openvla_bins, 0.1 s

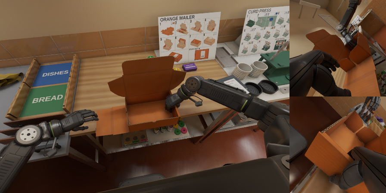R 145 74 698, 9 57 82, -98 21 -4, 3, tips 14 27 104, 18 43 105, 5 43 104, -10 43 103, -24 42 91. L -237 117 572, 40 20 90, -74 64 18, 53, tips 13 -6 104, 18 -72 105, 3 -71 105, -11 -71 102, -23 -71 92. Base. Head -10 54. Camera 624, 0 -59 -81

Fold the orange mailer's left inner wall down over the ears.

128 128 128 128 128 128 0 128 128 128 128 128 128 128 128 128 128 128 128 128 128 128 128 131 131 127 131 125 120 128 127 128 128 128 128 128 128 128 128 128 128 128 128 128 128 128 128 128 128
